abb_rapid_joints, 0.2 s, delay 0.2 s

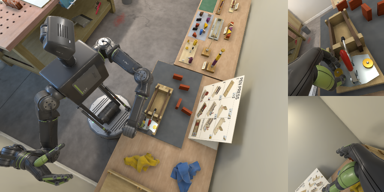R joints 27 42 45 132 -97 87 -94, 374 -320 423, 47 88 -9, 88 -47 5, 96, tips 15 -12 123, 21 106 124, 4 106 125, -13 107 122, -28 104 102. L joints 93 -2 -110 72 -83 109 9, 456 44 54, 12 6 -99, 42 -91 -1, 22, tips 24 -28 124, 23 -66 125, 5 -65 124, -10 -40 58, -22 -40 53. Torso joints 368. Base. Camera 621 -127 1030, -26 30 -92, 79 61 -2
T_ROB_R: MoveAbsJ [26.9,41.8,45.2,132.5,-97.3,86.9,-94.1], vmax, fine, tool0;
T_ROB_R: g_MoveTo 96.0;
T_ROB_R: Set_thumb [15.0,-12.0,123.1];
T_ROB_R: Set_index [21.1,105.6,124.2];
T_ROB_R: Set_middle [4.0,106.3,125.3];
T_ROB_R: Set_ring [-12.5,106.7,121.6];
T_ROB_R: Set_little [-28.1,104.4,102.2];
T_ROB_L: MoveAbsJ [92.9,-1.6,-110.5,72.3,-83.0,109.3,9.3], vmax, fine, tool0;
T_ROB_L: g_MoveTo 22.0;
T_ROB_L: Set_thumb [23.5,-28.2,123.6];
T_ROB_L: Set_index [23.3,-65.9,124.6];
T_ROB_L: Set_middle [4.9,-64.5,124.3];
T_ROB_L: Set_ring [-9.5,-40.2,58.2];
T_ROB_L: Set_little [-21.8,-39.9,52.6];
Set_torso [368.5];
Set_base [0.0,0.0,0.0];

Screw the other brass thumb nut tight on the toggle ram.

T_ROB_R: MoveAbsJ [27.1,41.9,45.2,132.5,-97.2,86.9,-94.0], vmax, fine, tool0;
T_ROB_L: MoveAbsJ [86.0,-1.5,-101.8,52.8,-70.6,113.3,37.6], vmax, fine, tool0;
T_ROB_L: g_MoveTo 23.5;
T_ROB_L: Set_thumb [19.4,-26.6,123.5];
T_ROB_L: Set_index [23.3,-64.9,124.6];
T_ROB_L: Set_middle [5.9,-65.9,124.3];
T_ROB_L: Set_ring [-9.5,-40.3,60.2];
T_ROB_L: Set_little [-20.8,-39.9,54.7];
Set_torso [367.6];
